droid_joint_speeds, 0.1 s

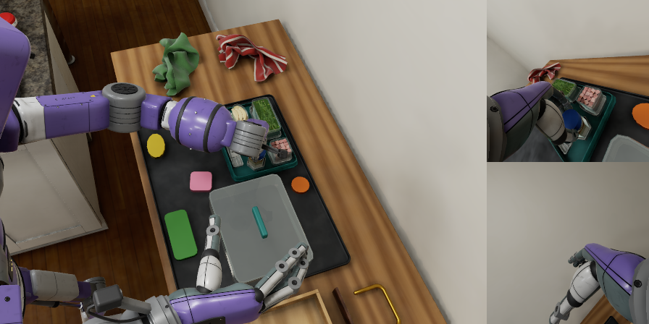R joints 68 68 -6 139 -128 67 -53, 461 -208 1378, 65 75 -13, 76 -64 7, 96, tips 15 -12 123, 21 106 124, 4 106 125, -13 107 122. L joints 85 18 -65 64 25 -98 96, 632 187 933, 0 0 -100, -50 -87 0, 37, tips 15 -21 124, 24 -73 125, 6 -72 125, -10 -42 56. Torso joints 478. Base. Camera 361 -394 1897, 20 49 -85, 95 -32 4

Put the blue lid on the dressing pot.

[0.00, 0.00, 0.00, 0.00, 0.00, 0.00, 0.00, 0.00, 0.000, 0.000, 0.000, 0.000, 0.000, 0.000, 0.000, 0.000, 0.000, 0.000, 0.000, 0.000, -0.04, -0.03, -0.01, -0.05, -0.03, 0.06, 0.02, 0.77, 0.000, 0.000, 0.000, 0.000, 0.000, 0.000, 0.000, 0.000, 0.000, 0.000, 0.000, 0.000, 0.000, 0.000, 0.000, 0.00]
